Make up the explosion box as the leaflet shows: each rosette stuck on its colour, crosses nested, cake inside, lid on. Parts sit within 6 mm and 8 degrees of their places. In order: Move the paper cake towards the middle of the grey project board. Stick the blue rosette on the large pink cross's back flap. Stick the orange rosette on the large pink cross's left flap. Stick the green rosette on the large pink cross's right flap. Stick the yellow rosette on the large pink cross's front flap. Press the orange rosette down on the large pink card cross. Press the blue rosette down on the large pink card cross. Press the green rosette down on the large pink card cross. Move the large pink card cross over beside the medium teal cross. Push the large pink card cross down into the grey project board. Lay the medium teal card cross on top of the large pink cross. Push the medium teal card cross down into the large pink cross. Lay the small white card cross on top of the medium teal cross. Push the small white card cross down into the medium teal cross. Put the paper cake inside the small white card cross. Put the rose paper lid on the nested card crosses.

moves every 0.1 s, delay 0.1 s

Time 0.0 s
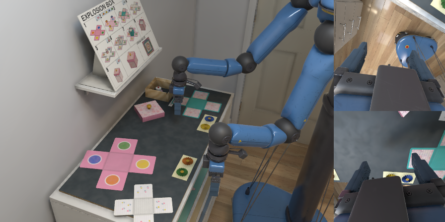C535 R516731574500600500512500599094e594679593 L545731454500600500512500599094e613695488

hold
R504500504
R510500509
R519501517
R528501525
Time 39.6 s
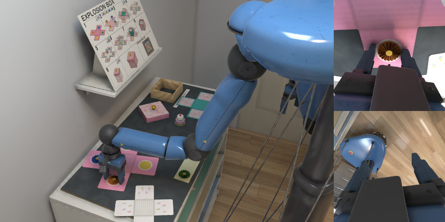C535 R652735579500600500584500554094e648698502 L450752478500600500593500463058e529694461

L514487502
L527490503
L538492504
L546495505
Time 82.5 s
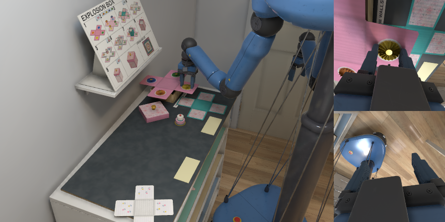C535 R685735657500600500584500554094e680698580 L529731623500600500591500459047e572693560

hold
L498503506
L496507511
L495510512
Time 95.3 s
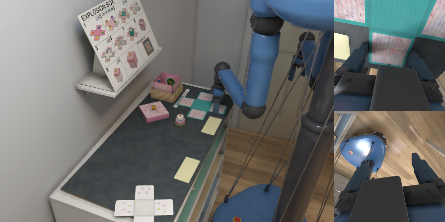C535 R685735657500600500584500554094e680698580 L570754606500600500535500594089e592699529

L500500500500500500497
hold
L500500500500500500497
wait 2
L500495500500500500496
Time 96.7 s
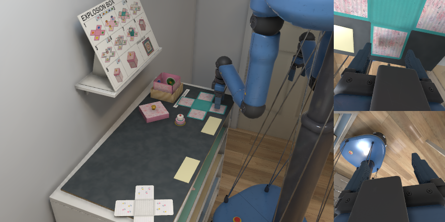C535 R685735657500600500584500554094e680698580 L571747607500600500535500594077e591699530

hold
L500500500500500500497
hold
L500499500500500500497
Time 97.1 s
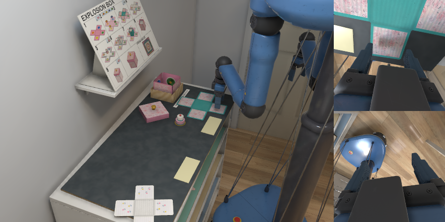C535 R685735657500600500584500554094e680698580 L570747607500600500535500594071e591699530

hold
L500500500500500500497
hold
L500500500500500500497
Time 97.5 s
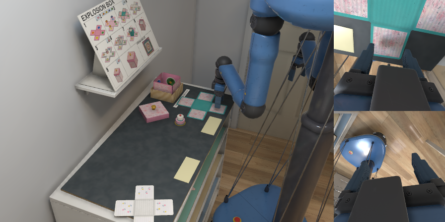C535 R685735657500600500584500554094e680698580 L570747607500600500535500594065e591699530

hold
L500500500500500500497
hold
L500499500500500500497
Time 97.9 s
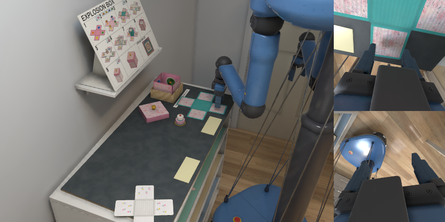C535 R685735657500600500584500554094e680698580 L570747607500600500535500594059e591699530

hold
L500500500500500500497
hold
L500500499500500500497
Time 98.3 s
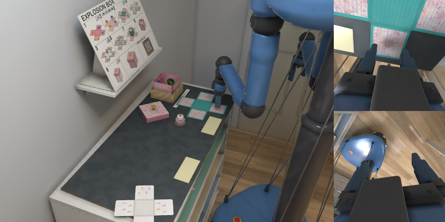C535 R685735657500600500584500554094e680698580 L570747607500600500535500594053e591699530

hold
L500500500500500500497
hold
L500499500500500500497
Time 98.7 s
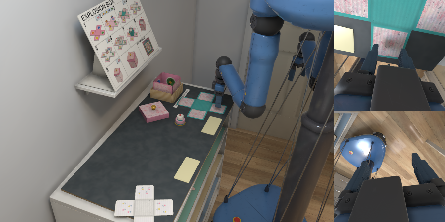C535 R685735657500600500584500554094e680698580 L570747607500600500535500594047e591699530

hold
L500500500500500500497
hold
L500500500500500500497
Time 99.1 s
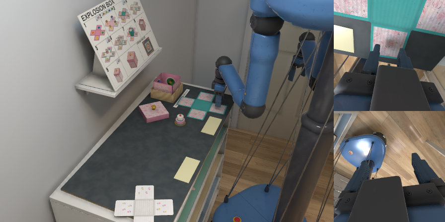C535 R685735657500600500584500554094e680698580 L570747607500600500535500594041e591699530

hold
L500500500500500500497
hold
L500499500500500500497
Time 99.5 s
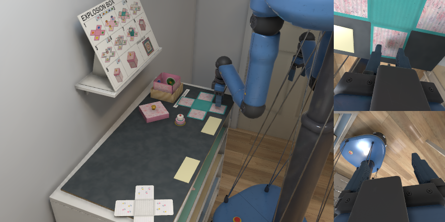C535 R685735657500600500584500554094e680698580 L570747607500600500535500594035e591699530

hold
L500500500500500500497
hold
L500500500500500500497
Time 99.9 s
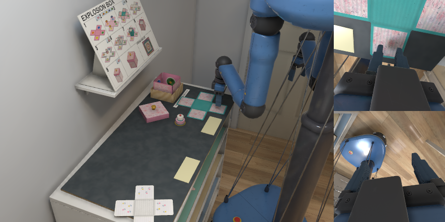C535 R685735657500600500584500554094e680698580 L570747607500600500535500594029e591699530

hold
L500500500500500500497
hold
L500499500500500500497
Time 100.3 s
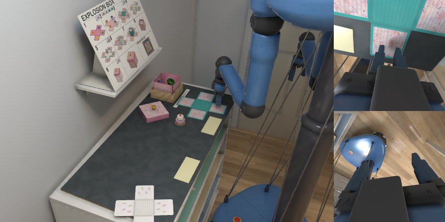C535 R685735657500600500584500554094e680698580 L570747607500600500535500594023e591699530

hold
L500500500500500500497
hold
L500500500500500500497
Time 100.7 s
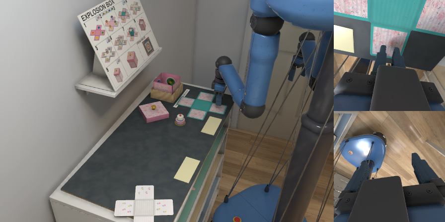C535 R685735657500600500584500554094e680698580 L570747607500600500535500594017e591699530

hold
L501500499500500500497
hold
L500499500500500500497
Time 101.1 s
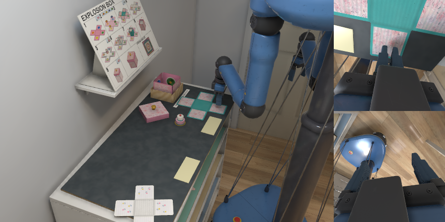C535 R685735657500600500584500554094e680698580 L571747607500600500535500594011e591699530

hold
L500500500500500500540
L500500500500500500540
L500500500500500500540
L500500500500500500540
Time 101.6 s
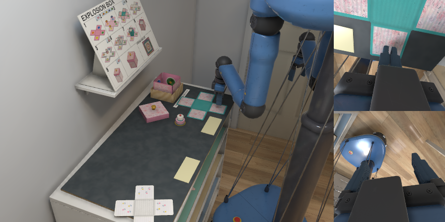C535 R685735657500600500584500554094e680698580 L571747607500600500535500594005e591699530

L500500500500500500540
L500500500500500500540
L500500500500500500540
L500499500500500500540
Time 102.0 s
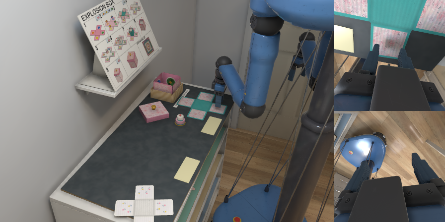C535 R685735657500600500584500554094e680698580 L571747607500600500535500594048e591699530

L500499500500500500539
hold
hold
hold
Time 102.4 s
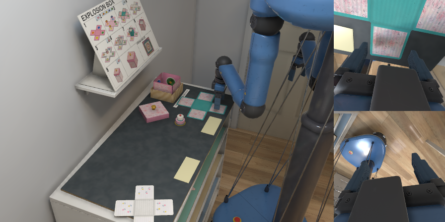C535 R685735657500600500584500554094e680698580 L570747607500600500535500594094e591699530

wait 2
L499504499
L498509499
L497512499
L498513499501500500500
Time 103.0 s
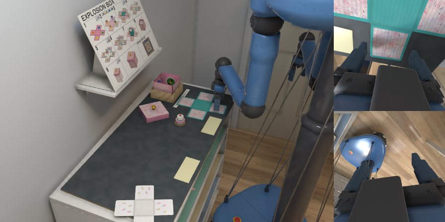C535 R685735657500600500584500554094e680698580 L570749606500600500535500594094e591699530

L499512499
L500509499
L500505499
hold
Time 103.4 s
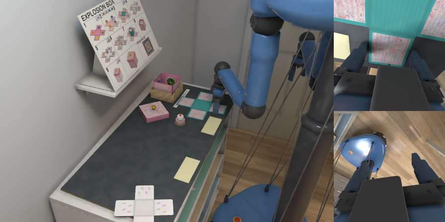C535 R685735657500600500584500554094e680698580 L569754606500600500535500594094e592699529

L500501500500500500497
hold
hold
hold
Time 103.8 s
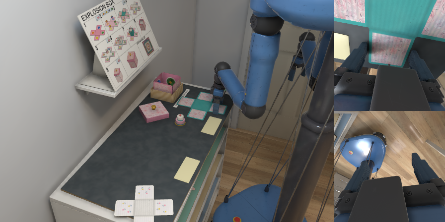C535 R685735657500600500584500554094e680698580 L569754606500600500535500594094e592699529

hold
L500501501500500500497
hold
L500501500500500500497
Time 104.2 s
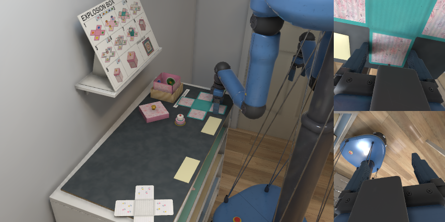C535 R685735657500600500584500554094e680698580 L569754606500600500535500594088e592699529

hold
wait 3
L500496500
L500490500
L502480499
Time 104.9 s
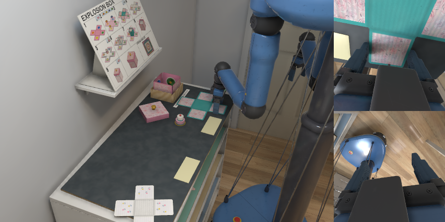C535 R685735657500600500584500554094e680698580 L569753606500600500535500594087e592699529

L503472497
L502461495501500500500
L498452497502500501500
L487452503507500503500
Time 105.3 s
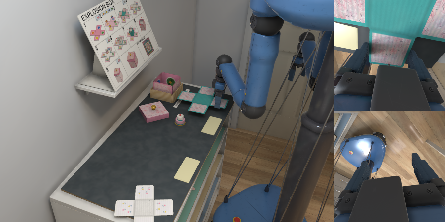C535 R685735657500600500584500554094e680698580 L570738605500600502535499594087e592699530

L476456509511501504500
L467465512510501505500
L460475514508501505500
L459488516503502504500
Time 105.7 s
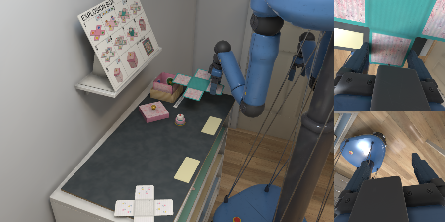C535 R685735657500600500584500554094e680698580 L559720609494599516536488592087e590699535

L460499519498502502500
L459505524496502500500
L458507528494501499500
L461507528493501498500
